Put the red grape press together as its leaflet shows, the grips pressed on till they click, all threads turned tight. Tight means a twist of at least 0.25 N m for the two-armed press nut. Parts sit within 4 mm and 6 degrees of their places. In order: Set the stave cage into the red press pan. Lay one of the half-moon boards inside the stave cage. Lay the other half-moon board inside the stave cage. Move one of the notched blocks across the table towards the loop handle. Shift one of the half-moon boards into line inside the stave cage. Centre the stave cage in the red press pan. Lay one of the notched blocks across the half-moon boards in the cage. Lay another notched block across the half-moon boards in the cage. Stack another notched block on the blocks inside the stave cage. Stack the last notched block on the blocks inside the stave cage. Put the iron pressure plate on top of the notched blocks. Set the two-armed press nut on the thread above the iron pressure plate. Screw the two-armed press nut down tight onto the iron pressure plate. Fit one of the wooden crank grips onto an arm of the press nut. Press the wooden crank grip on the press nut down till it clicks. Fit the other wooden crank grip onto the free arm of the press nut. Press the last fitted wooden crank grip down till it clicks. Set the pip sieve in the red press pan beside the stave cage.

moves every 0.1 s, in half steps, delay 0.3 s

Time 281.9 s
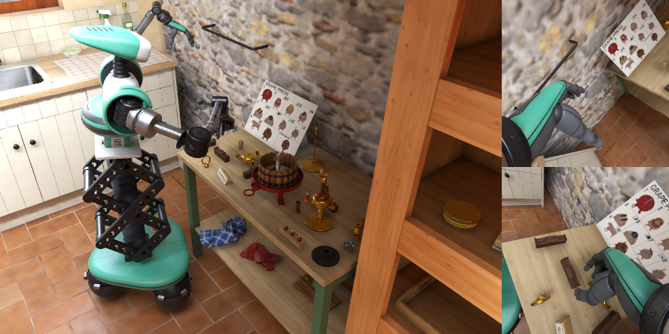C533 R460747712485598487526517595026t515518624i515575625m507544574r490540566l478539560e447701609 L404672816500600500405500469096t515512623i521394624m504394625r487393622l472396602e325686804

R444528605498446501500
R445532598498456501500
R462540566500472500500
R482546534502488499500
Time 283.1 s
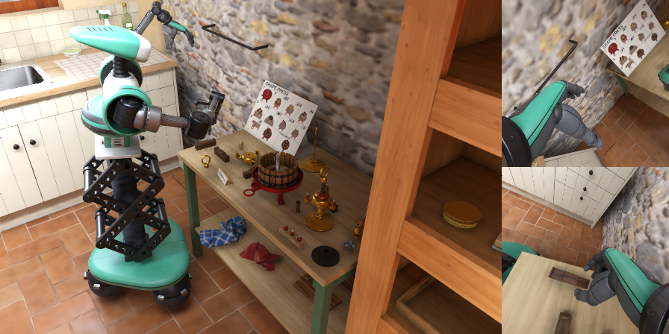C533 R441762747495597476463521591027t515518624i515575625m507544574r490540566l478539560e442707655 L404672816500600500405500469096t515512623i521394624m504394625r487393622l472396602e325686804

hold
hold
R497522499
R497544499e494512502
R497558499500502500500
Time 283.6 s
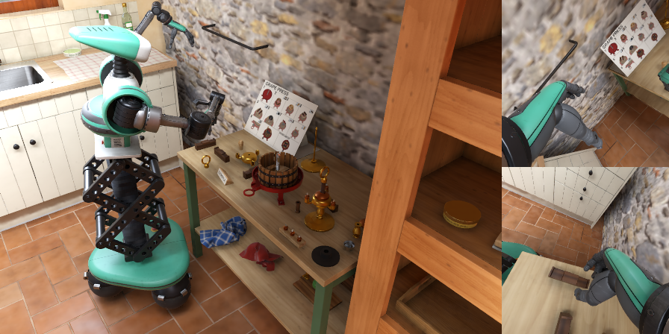C533 R441762746495597476463521591027t515518624i515575625m507544574r490540566l478539560e442707655 L404672816500600500405500469096t515512623i521394624m504394625r487393622l472396602e325686804

R500556500
R500546500
R498530501
R498516501
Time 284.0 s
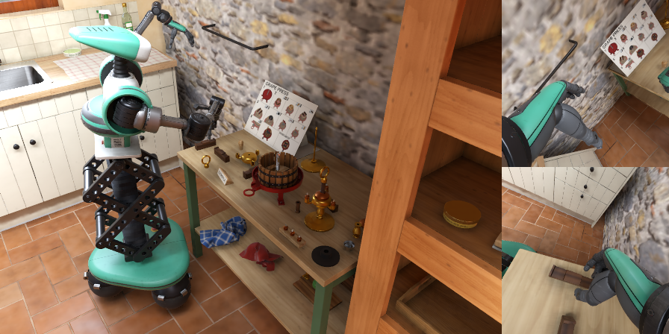C533 R441770746495597476464521591027t515518624i515575625m507544574r490540566l478539560e441710655 L404672816500600500405500469096t515512623i521394624m504394625r487393622l472396602e325686804

hold
hold
Rt500503500i500498500
Rt500506500i500496500
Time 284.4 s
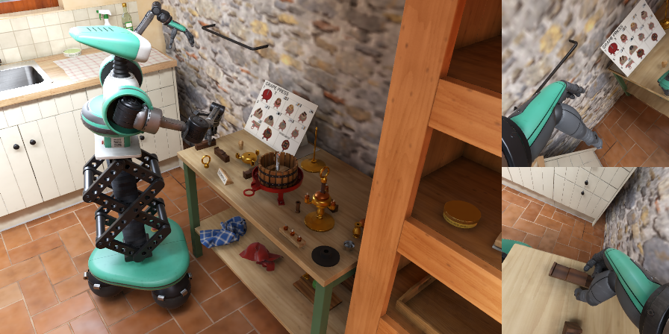C533 R441778746495597476464521591027t515518624i515575625m507544574r490540566l478539560e439713656 L404672816500600500405500469096t515512623i521394624m504394625r487393622l472396602e325686804

hold
Rt500505500i500496500
Rt500504500i500496500
Rt500504500i500496500
Rt500504500i500496500
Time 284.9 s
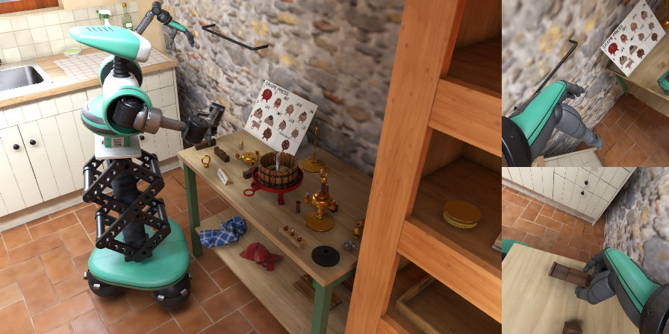C533 R441778746495597476464521591020t515523624i515572625m507544574r490540566l478539560e439713656 L404672816500600500405500469096t515512623i521394624m504394625r487393622l472396602e325686804

Rt500505500i500496500
Rt499500500i500501500
Rt501507498i501494499m500500499r500501499l501500499
Rt501514495i502486496m500500497r500500497l501500497
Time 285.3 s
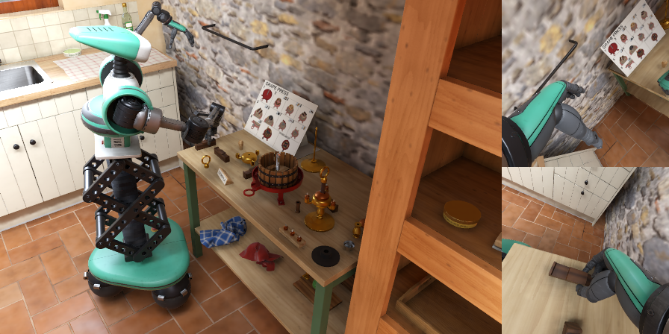C533 R441778746495597476464521591014t515527625i515568625m507544574r490540566l478539560e439713656 L404672816500600500405500469096t515512623i521394624m504394625r487393622l472396602e325686804

Rt502520494i503481494
Rt501518494m500500497r500500497l501500497
Ri502481494m500500497r500500497l501501498
Rm500500497l501501498
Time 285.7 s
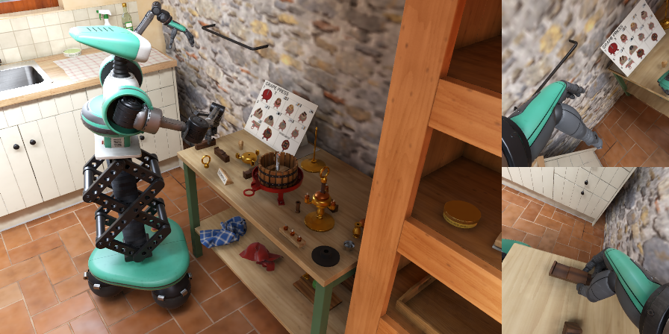C533 R441778746495597476464521591010t515530624i516567625m507544572r490540563l479539557e439713656 L404672816500600500405500469096t515512623i521394624m504394625r487393622l472396602e325686804

Rt502517495m500500497r500500497l500500498
hold
R500496500m500500497r500501497l500500498
R500478500
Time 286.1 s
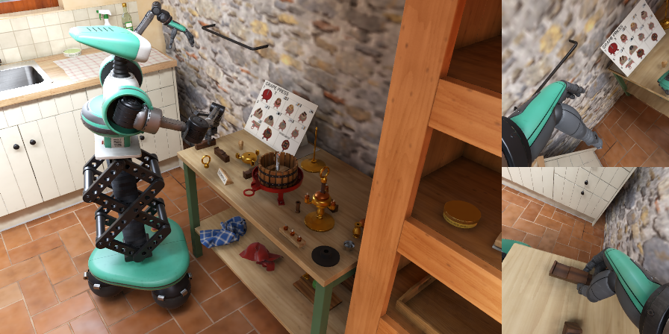C533 R441778746495597476464521591010t515530624i515566625m507544569r490540561l479540555e439713656 L404672816500600500405500469096t515512623i521394624m504394625r487393622l472396602e325686804

R502458495m500500497r500501498l500501498
R515444469500506500500
R527440439500514500500m500501498r500501499l500501499
R537450417503522501500e535480401
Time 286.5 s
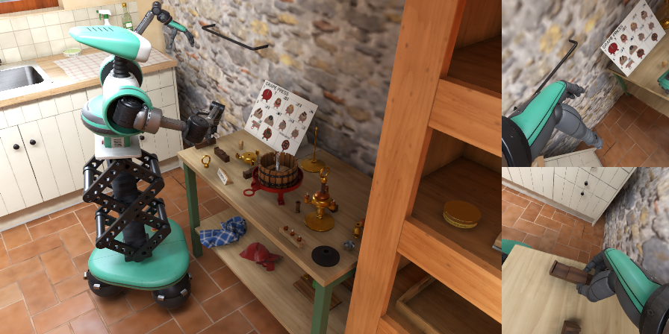C533 R441775746495597476464521591010t516530624i515566625m507544566r490541558l479540553e439712656 L404672816500600500405500469096t515512623i521394624m504394625r487393622l472396602e325686804

R541462405503528501500
R541468401501532502500m500500499r499501499l500501499
R542468403501534502500
R545468404501534502500
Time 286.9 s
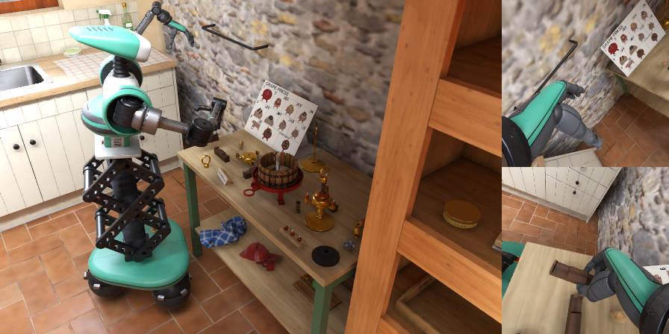C533 R448763730492597479478519596011t516530624i515566625m507545563r490542557l478541551e447708635 L404672816500600500405500469096t515512623i521394624m504394625r487393622l472396602e325686803

R546468403500534500500
R546468403500534500500e485474403
R550468406501534502500e481470411
R555466411501534502500
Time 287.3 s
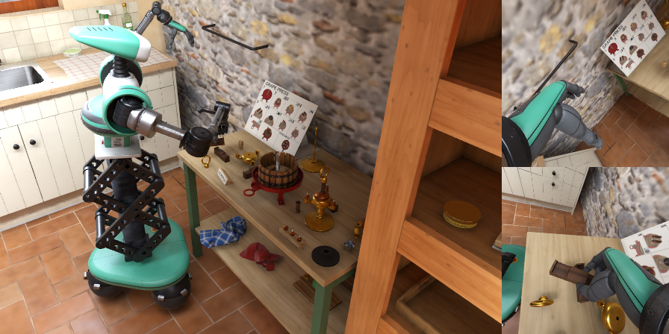C533 R457756709487598483503517598010t516530624i515566625m507545563r490542556l478542551e446705612 L404672816500600500405500469096t515512623i521394624m504394625r487393622l472396602e325686804

R558468412500534500500
R561468415500532500500
R566468417502532499500
R571468420502534499500
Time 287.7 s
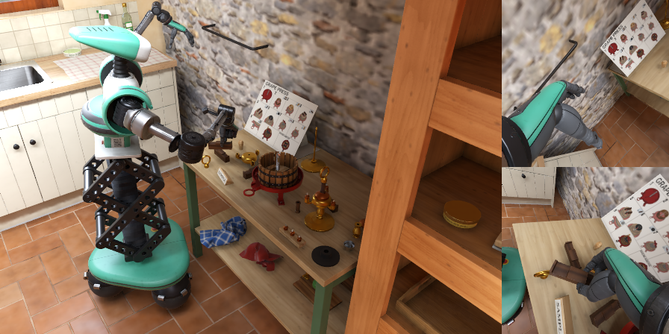C533 R467750692483598488525516595010t516530624i515566625m507545563r490542556l478542551e443700597 L404672816500600500405500469096t515512623i521394624m504394625r487393622l472396602e325686804

R573468423500534500500
R574468427499534498500
R579466430499534498500t500517494r500501500e489476481
R582468431501534497500
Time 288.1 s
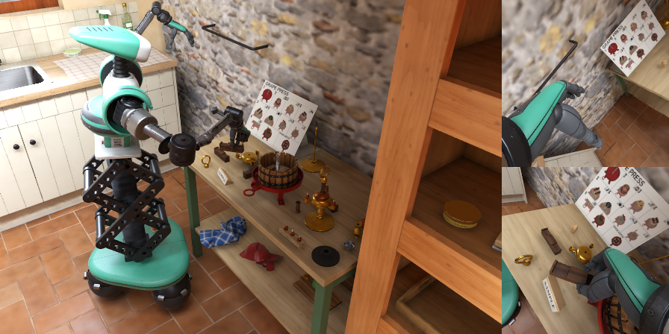C533 R481743674481598494548515586010t516530624i515566625m507545563r490542556l478542551e436696585 L404672816500600500405500469096t515512623i521394624m504394625r487393622l472396602e325686804

R582468433501534497500
R581470435501534497500
R584468437501532497500
R584468437499528498500
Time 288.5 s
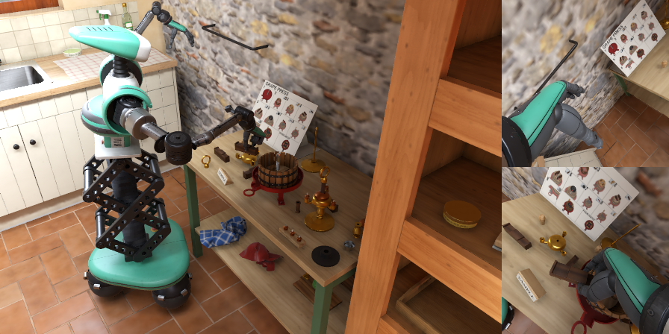C533 R498736659481598500569513572010t515530624i515566625m507545563r490543556l478542551e434691581 L404672816500600500405500469096t515512623i521394624m504394625r487393622l472396602e325686803

R578474439499524498500
R558502454499516498500
R535530473
R515528488499502498500
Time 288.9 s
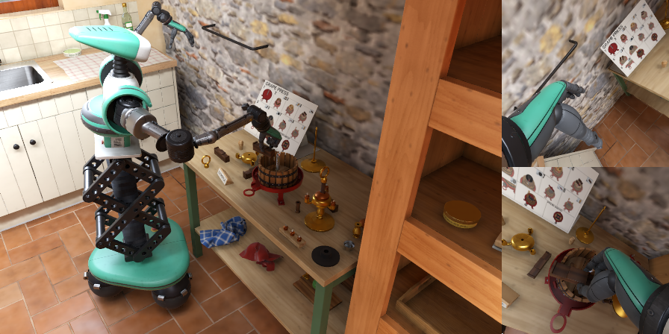C533 R518729644483598506584512553010t515530624i515566625m507545563r490543556l478542551e436689583 L404672816500600500405500469096t515512623i521394624m504394625r487393622l472396602e325686803

hold
hold
hold
hold
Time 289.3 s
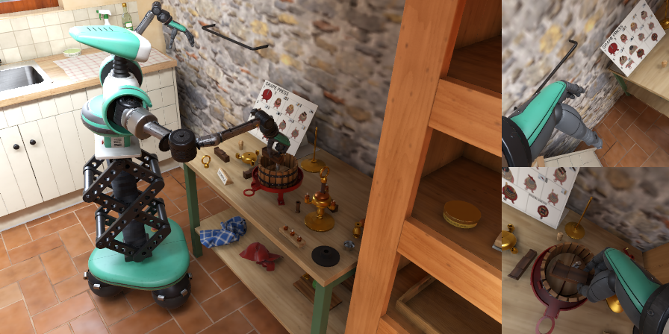C533 R523733640483598506586511550010t515530624i515566625m507545563r490543556l478542551e437691585 L405672816500600500405500469096t515512623i521394624m504394625r487393622l472396602e325686803

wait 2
R501504504501502502500
R502510506501504502500
R502520506
R501528502503502501500
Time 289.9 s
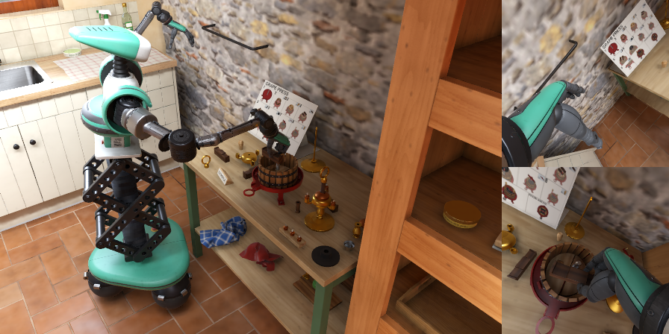C533 R523733641484598506586511550010t515530624i515566625m507545563r490543556l478542551e437691585 L404672816500600500405500469096t515512623i521394624m504394625r487393622l472396602e325686803

R500534500e499504498
R499534498500500500500
R499536498
R496540499
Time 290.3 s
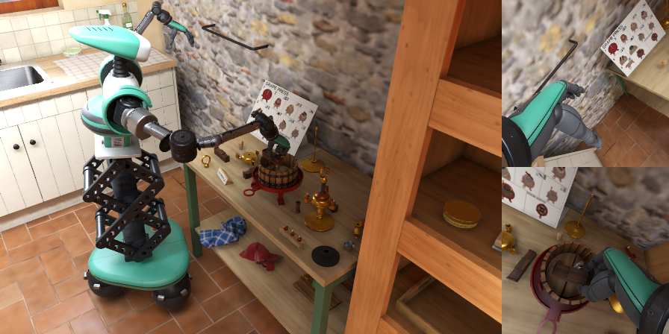C533 R524738642482598508587512548010t515530624i515566625m507545563r490543556l478542551e437692585 L404672816500600500405500469096t515512623i521394624m504394625r487393622l472396602e325686804

R494542500
R494538500
R496524499
R497510499
